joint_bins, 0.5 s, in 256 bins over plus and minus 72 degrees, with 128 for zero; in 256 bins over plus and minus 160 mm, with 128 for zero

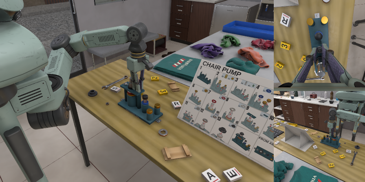R joints -57 103 68 118 68 102 29, 613 -36 136, 0 -1 -100, -100 10 -1, 15. Torso joints 579. Base. Camera 83 -575 598, 58 61 -54, 71 -70 -2

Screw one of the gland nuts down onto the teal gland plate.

123 142 135 128 120 115 40 64 128 128 128 128
